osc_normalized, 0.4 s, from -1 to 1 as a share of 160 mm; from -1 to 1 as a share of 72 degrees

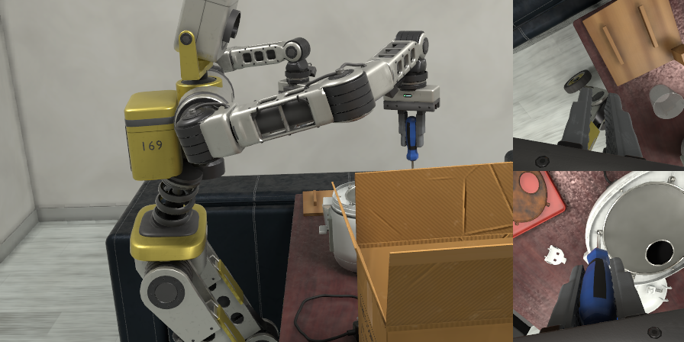R 497 -80 319, 1 -2 -100, -85 53 -2, 24. L 290 391 243, -1 0 -100, 69 -73 0, 15. Base. Camera 128 -1618 817, 1 94 -33, 100 -4 -7

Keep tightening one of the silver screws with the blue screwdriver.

[0.002, -0.010, 0.017, 0.002, 0.003, 0.441, 1.00, 0.000, 0.000, 0.000, 0.000, 0.000, 0.000, 0.74, 0.000, 0.000, 0.000]
